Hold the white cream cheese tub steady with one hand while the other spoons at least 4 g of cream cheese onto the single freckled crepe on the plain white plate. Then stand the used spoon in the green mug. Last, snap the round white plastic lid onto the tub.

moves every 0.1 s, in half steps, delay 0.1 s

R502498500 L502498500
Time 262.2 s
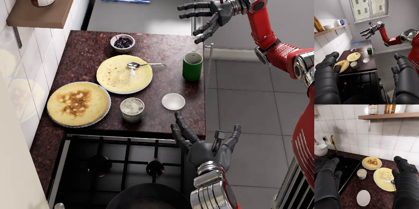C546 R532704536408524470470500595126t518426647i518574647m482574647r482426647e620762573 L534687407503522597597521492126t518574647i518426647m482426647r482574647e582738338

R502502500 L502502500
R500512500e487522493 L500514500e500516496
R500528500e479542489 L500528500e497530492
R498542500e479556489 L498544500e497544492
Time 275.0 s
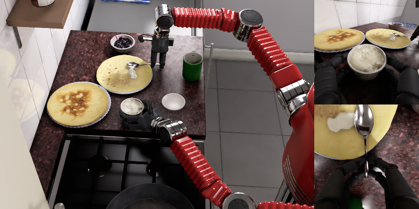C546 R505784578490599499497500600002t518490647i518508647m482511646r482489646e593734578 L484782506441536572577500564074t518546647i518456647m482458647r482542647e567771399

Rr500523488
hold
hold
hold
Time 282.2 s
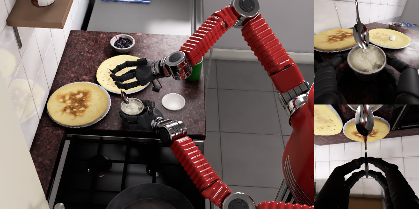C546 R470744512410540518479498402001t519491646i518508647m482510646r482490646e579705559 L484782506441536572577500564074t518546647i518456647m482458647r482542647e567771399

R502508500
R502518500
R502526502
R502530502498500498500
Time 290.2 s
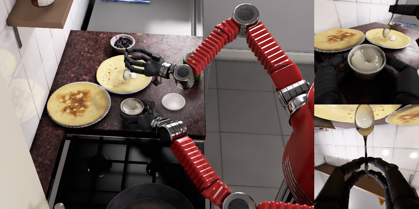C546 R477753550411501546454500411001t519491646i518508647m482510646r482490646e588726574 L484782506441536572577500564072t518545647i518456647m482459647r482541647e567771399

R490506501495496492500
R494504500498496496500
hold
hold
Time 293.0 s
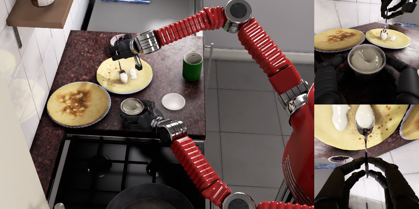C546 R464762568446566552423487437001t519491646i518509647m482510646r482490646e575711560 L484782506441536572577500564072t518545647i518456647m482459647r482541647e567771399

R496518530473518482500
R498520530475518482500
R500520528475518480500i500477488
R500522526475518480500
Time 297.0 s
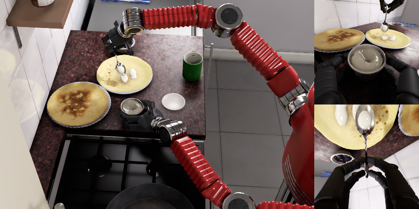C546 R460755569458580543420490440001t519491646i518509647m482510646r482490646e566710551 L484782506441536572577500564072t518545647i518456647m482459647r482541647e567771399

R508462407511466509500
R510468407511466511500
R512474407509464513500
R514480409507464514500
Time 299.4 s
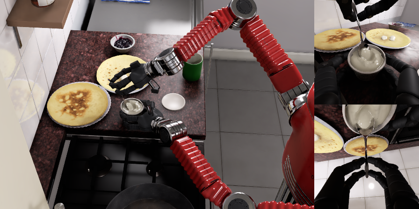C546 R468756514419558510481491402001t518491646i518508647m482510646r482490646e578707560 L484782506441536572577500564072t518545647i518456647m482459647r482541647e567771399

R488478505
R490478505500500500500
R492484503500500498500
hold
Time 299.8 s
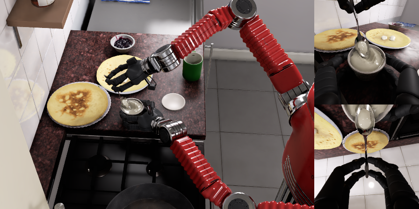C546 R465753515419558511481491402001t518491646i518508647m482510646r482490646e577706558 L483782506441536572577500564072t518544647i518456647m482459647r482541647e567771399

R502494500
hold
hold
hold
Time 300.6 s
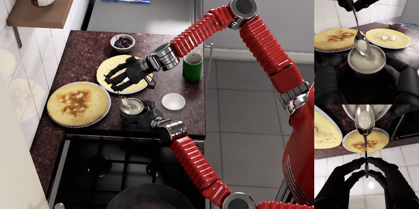C546 R465752515419558510481491402001t518491646i518508647m482510646r482490646e577706558 L484782506441536572577500564072t518544647i518456647m482459647r482541647e567771399

hold
R502500500
R506504500500500498500
R510512497498500496500
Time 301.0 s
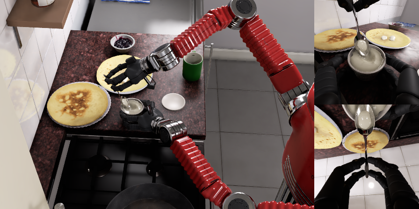C546 R465753515420558510481491402001t518491646i518508647m482510646r482490646e577706558 L484782506441536572577500564072t518544647i518456647m482459647r482541647e567771399

R514516497498500496500e498512506
R516520497497500492500
R516518497495502486500
R512512497493502478500
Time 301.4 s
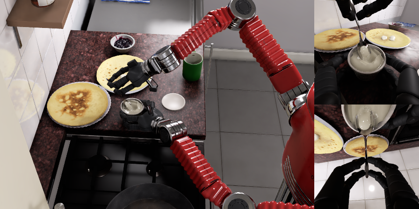C546 R467757514422562509480490402001t518491646i518508647m482510646r482490646e577707559 L484782507441536572577500564072t518544647i518456647m482459647r482541647e567771399

R508506497492500472500
R496500502490500469500
R488492505490500469500
R482480505490500471500
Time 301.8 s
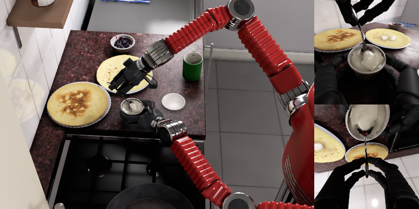C546 R468759514436577506477488403001t518491646i518508647m482510646r482490646e575706556 L484782506441536572577500564072t518544647i518456647m482459647r482541647e567771399

R484470505492498476500t501516492i499476487m499477488r499523488
R492466503
R500466502500500500500
R504478500
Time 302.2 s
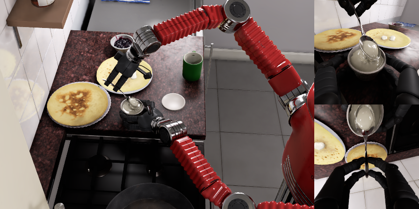C546 R465754515447585501476487404001t519491646i518508647m482510646r482490646e570704551 L483782506441536572577500564072t518544647i518456647m482459647r482541647e567771399

R502488500
hold
hold
hold
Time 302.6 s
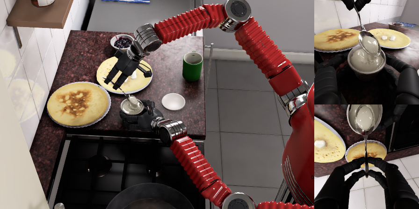C546 R465752515446584502476487404001t519491646i518508647m482510646r482490646e571704550 L483782507441536572577500564072t518544647i518456647m482459647r482541647e567771399

R501494508500496504500
R497492516502490506500
R494488532507482510500
R491484543509474515500
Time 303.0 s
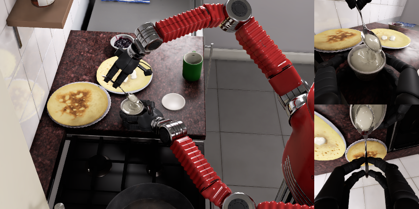C546 R464752517443582501481488403001t519491646i518508647m482510646r482490646e572704552 L484782507441536572577500564072t518544647i518456647m482459647r482541647e567771399

R493484551507470520500
R498488554507468520500
R506494552505470522500
R514500551504470524500
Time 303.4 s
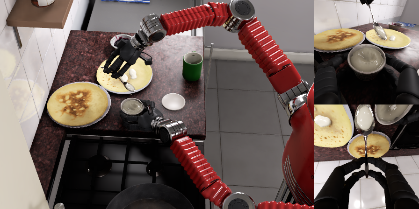C546 R463749527434575492504493400001t519491646i518508647m482510646r482490646e577711561 L484782507441536572577500564072t518544647i518456647m482459647r482541647e567771399

R524508555502472526500
R530514556500472528500
R534516554500472528500
R534516552500474526500
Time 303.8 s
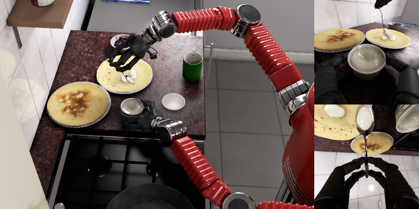C546 R467751538424561478525497403001t519491646i518508647m482510646r482490646e588727574 L484782507441536572577500564072t518544647i518456647m482459647r482541647e567771399

R527520544499478520500
R518520533499484514500
R507520516500490504500
R498522504504496496500
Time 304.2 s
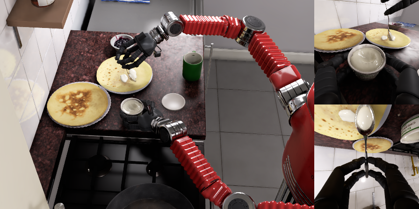C546 R472756546420551467539500408001t519491646i518508647m482510646r482490646e597744580 L484782507441536572577500564072t518544647i518456647m482459647r482541647e567771399

R483520493509500483500
R473516486514500473500
R469516482516500465500
R467518484516500465500
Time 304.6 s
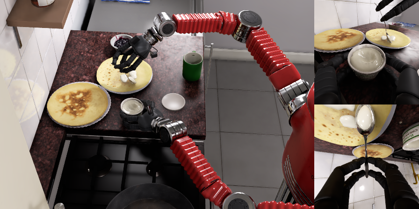C546 R468761544429563470540501409001t519491646i518508647m482510646r482490646e592736578 L484782507441536572577500564072t518544647i518456647m482459647r482541647e567771399

R469522486516500465500
R469524484518500465500
R471526484518500465500
R473526486516502467500
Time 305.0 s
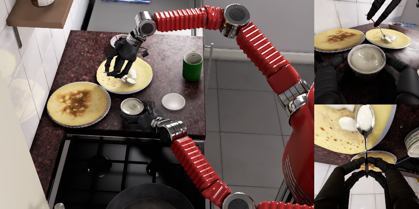C546 R461767541448583478541501409001t519491646i518508647m482510646r482490646e576720565 L484782507441536572577500564072t518544647i518456647m482459647r482541647e567771399

R479518489512502475500
R481510491509500485500
R483502493
R485500493502500498500
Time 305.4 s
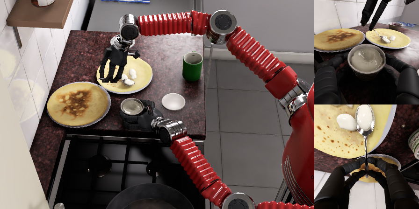C546 R457771539462591485541502409001t519491646i518508647m482510646r482490646e562717551 L484782506441536572577500564072t518544647i518456647m482459647r482541647e567771399

R485498493
R485498493
R485498493
R485498491500500498500
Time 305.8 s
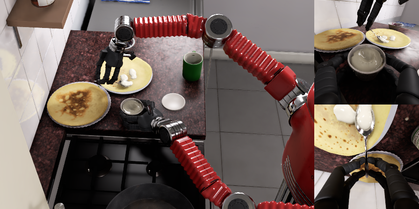C546 R453772538463592485541502409001t519491646i518508647m482510646r482490646e558719546 L483782506441536572577500564072t518544647i518456647m482459647r482541647e567771399

R483498491
R483496491
R492486497500500504500
R498476498497500508500
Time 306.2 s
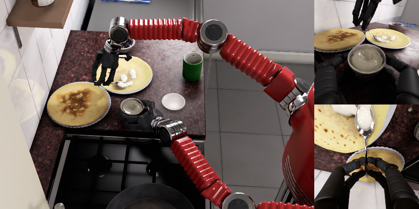C546 R450772536464592485541501409001t519491646i518508647m482510646r482490646e553720541 L483782507441536572577500564072t518544647i518456647m482459647r482541647e567771399

R504462504495500514500
R508460503493500515500
R510466503493500513500
R506478502495500508500
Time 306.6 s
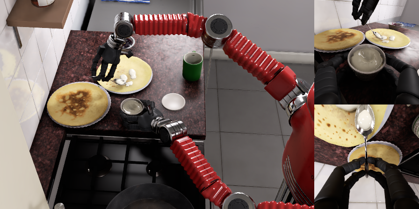C546 R450765536456588482541502409001t519491646i518508647m482510646r482490646e557718545 L484782507441536572577500564072t518544647i518456647m482459647r482541647e567771399

R504486502 Lm500502500r500498500
hold
hold
hold
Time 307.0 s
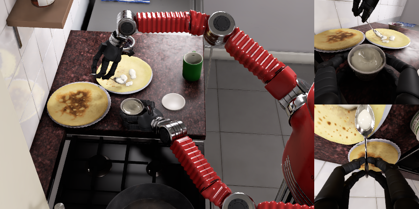C546 R450763536454586481541501409001t519491646i518508647m482510646r482490646e560717548 L484782506441536572577500564072t518544647i518456647m482459647r482541647e567771399

hold
hold
hold
Lm500501500r500499500
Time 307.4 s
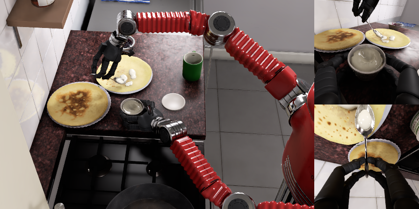C546 R450763536454586481541501409001t519491646i518508647m482510646r482490646e560717548 L484782506441536572577500564072t518544647i518456647m482459647r482541647e567771399

hold
hold
R508488493498498504500
R513478487495496508500
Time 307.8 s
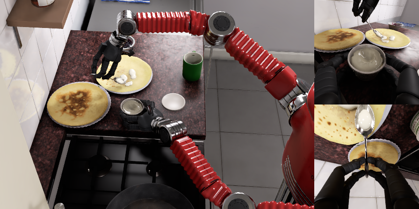C546 R450763536453586480541501409001t519491646i518508647m482510646r482490646e560717548 L483782506441536572577500564072t518544647i518456647m482459647r482541647e567771399

R524462476487492515500
R534450466481488521500
R541442459478486526500
R545442457476486528500
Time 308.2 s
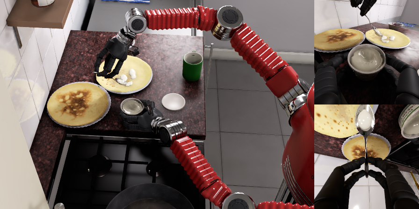C546 R455755530445578469546498411001t519491646i518508647m482510646r482490646e568717556 L484782507441536572577500564072t518544647i518456647m482459647r482541647e567771399

R545448455476484528500
R545456453476482526500
R544466447478482526500
R546472443478482526500
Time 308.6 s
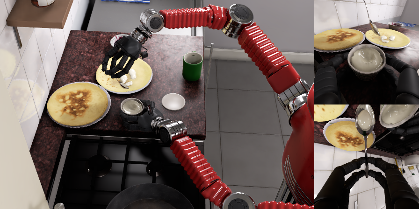C546 R464745520436559451557494418001t519491646i518508647m482510646r482490646e579722568 L483782507441536572577500564072t518544647i518456647m482459647r482541647e567771399

R546482441478480524500
R544490441478480524500
R537504453481484519500
R530512470487490515500
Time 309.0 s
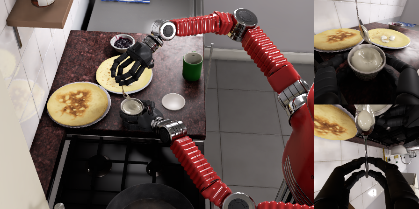C546 R472742507435539435568493427001t519491646i518508647m482510646r482490646e586731574 L484782507441536572577500564072t518544647i518456647m482459647r482541647e567771399

R519526489491494509500
R514534499494496506500
R510538505496498506500t499515492i500475486
R511538507496500506500
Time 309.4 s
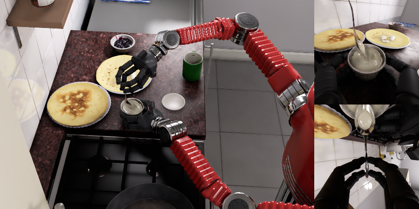C546 R476748504435531430572494431001t519491646i518508647m482510646r482490646e589738577 L484782507441536572577500564072t518544647i518456647m482459647r482541647e567771399

R513534507
R513530509498500502500
R515516509498500502500
R517506513
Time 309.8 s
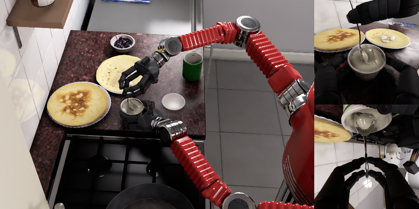C546 R478755506434527430572494431001t518491646i518508647m482510646r482490646e592743579 L484782506441536572577500564072t518544647i518456647m482459647r482541647e567771399

R519498515
R517498515
R513496509
R508492505500500502500
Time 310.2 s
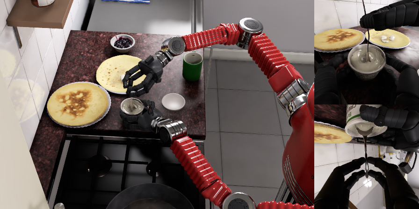C546 R481756509434527430572494430001t518491646i518508647m482510646r482490646e596746580 L484782507441536572577500564072t518544647i518456647m482459647r482541647e567771399

R504490500498500504500
R498488498496500504500
R496488494496500504500
R496488494496500504500
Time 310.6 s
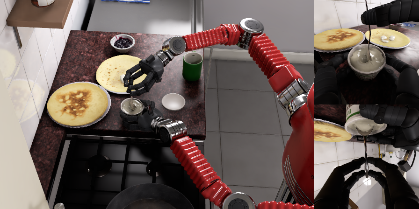C546 R481754509433524429572495431001t518491646i518508646m482510646r482490646e597747581 L484782507441536572577500564072t518544647i518456647m482459647r482541647e567771399

R496488494498500504500
R496488494498500504500
R495488492496500504500
R496488494496500504500
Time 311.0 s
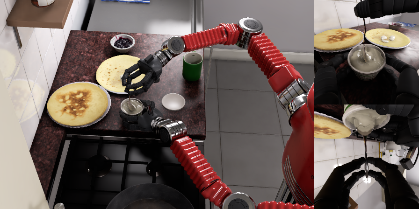C546 R480752507433521429572496431001t518491646i518508646m482510646r482490646e595745580 L483782506441536572577500564072t518544647i518456647m482459647r482541647e567771399

R496488494498500504500
R495486492498500504500
R493484492500500500500
R491480493502500498500
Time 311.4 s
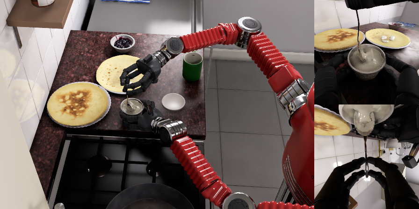C546 R478750506432518429572496431001t518491646i518508646m482510646r482490646e594744580 L484782506441536572577500564072t518544647i518456647m482459647r482541647e567771399

R491478493504500496500
R492480495504500494500
R496484494
R498488496502500496500
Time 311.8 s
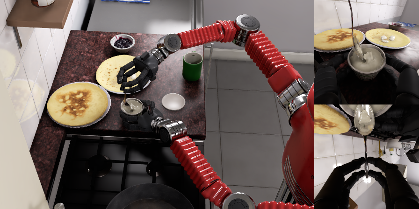C546 R476747504433522429572495431001t518491646i518508646m482510646r482490646e591741578 L484782506441536572577500564072t518544647i518456647m482459647r482541647e567771399

hold
hold
hold
hold
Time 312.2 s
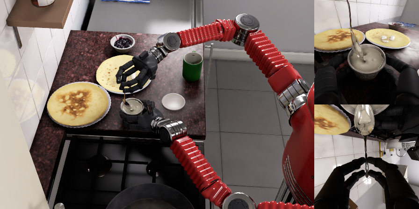C546 R476746504433524429572495431001t518491646i518508646m482510646r482490646e590740578 L484782507441536572577500564072t518544647i518456647m482459647r482541647e567771399

hold
hold
hold
hold
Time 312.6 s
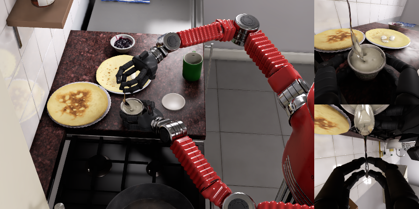C546 R476746504433524429572495431001t518491646i518508646m482510646r482490646e590740578 L484782507441536572577500564072t518544647i518456647m482459647r482541647e567771399

R504496502
R508494505502500500500
R511492507
R513490507
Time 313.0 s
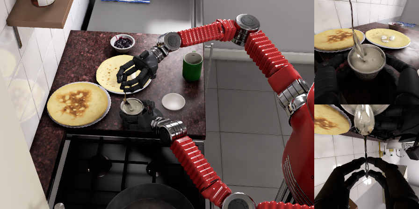C546 R476746505434524429572495431001t518491646i518508646m482510646r482490646e591740578 L484782506441536572577500564072t518544647i518456647m482459647r482541647e567771399

R513488507500500498500
R513484507502500498500
R513480507
R510472505502500498500
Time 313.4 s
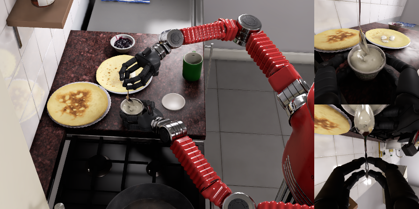C546 R479744506434526430572495431001t518491646i518508646m482510646r482490646e593741579 L484782506441536572577500564072t518544647i518456647m482459647r482541647e567771399

R510468503
R506472504
R504482504
hold
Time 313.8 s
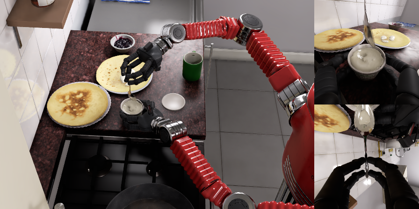C546 R480739507434527430572495431001t518491646i518508646m482510646r482490646e593740579 L484782506441536572577500564072t518544647i518456647m482459647r482541647e567771399

R504494500
Rt501516492i499476487
R502496500
hold
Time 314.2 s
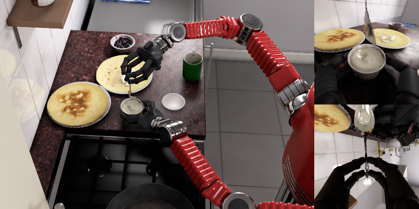C546 R480738507434527430572495431001t519491646i518508647m482510646r482490646e593740579 L484782507441536572577500564072t518544647i518456647m482459647r482541647e567771399

hold
hold
R513492509500498500500 Li500503500
R526488522500494502500 Lt500499500i500501500
